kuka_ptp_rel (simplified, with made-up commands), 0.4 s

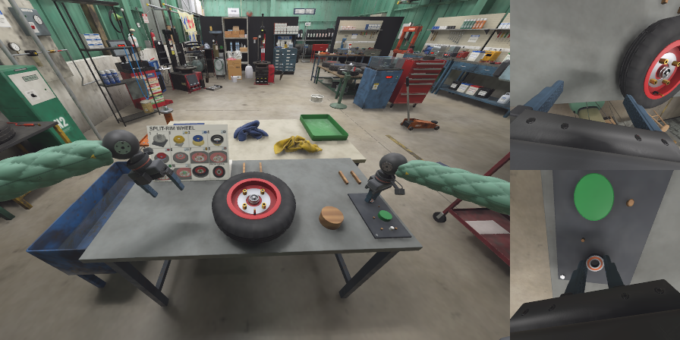R joints 59 77 -74 103 -100 77 6, 664 -584 806, 0 0 -100, -34 94 0, 31. L joints 74 72 -76 126 -83 76 48, 603 301 969, 0 -34 -94, -6 -94 34, 110. Torso joints 656. Base. Camera 145 -5 1426, 77 -4 -63, -5 -100 0

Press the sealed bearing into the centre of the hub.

R: PTP_REL {A1 0.36, A2 0.19, A3 0.36, A4 0.38, A5 0.40, A6 0.63, A7 0.08}
R: GRIP(21.2)
